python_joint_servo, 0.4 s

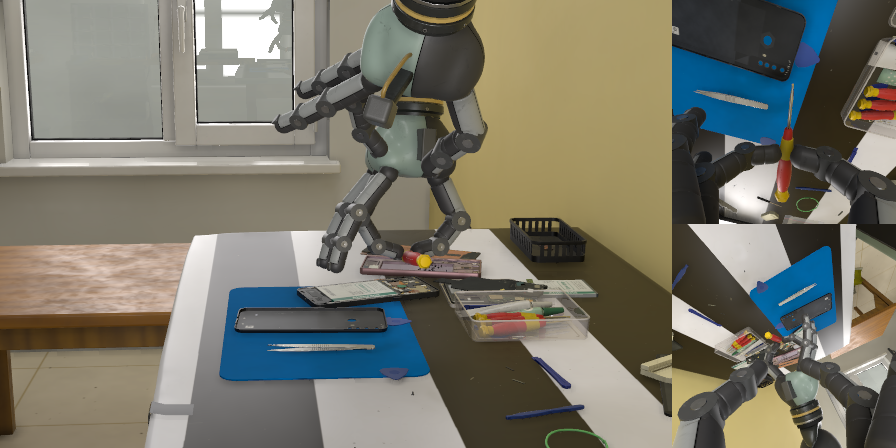R joints 99 77 -112 119 -53 25 -21, 417 -237 928, -4 62 -78, -92 28 28, 30, tips 0 -25 145, 23 101 131, 0 23 147, -23 101 131. L joints 83 6 -107 91 -62 -3 5, 437 -83 791, -6 -19 -98, 98 18 -10, 6, tips 0 14 129, 23 -78 145, 0 -10 130, -23 -78 145. Torso joints 724. Base. Camera 321 -1054 1051, 4 97 -22, 100 -4 0
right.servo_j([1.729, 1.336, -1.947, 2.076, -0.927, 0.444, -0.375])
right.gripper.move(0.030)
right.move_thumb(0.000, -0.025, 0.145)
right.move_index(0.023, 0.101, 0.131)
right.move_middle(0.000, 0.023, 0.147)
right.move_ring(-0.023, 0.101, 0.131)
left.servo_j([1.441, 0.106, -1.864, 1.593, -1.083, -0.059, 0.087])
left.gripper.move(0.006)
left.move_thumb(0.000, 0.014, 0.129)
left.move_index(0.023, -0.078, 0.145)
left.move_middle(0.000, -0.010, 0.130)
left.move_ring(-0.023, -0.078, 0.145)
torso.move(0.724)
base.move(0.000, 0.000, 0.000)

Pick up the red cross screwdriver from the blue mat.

right.servo_j([1.667, 1.262, -1.900, 2.069, -0.845, 0.455, 0.008])
right.move_index(0.023, 0.103, 0.128)
right.move_middle(0.000, 0.022, 0.147)
right.move_ring(-0.023, 0.103, 0.128)
left.servo_j([1.404, 0.472, -1.834, 1.849, -0.830, -0.103, -0.175])
left.gripper.move(0.000)
left.move_thumb(0.000, 0.009, 0.125)
left.move_middle(0.000, 0.000, 0.125)
left.move_ring(-0.023, -0.079, 0.145)
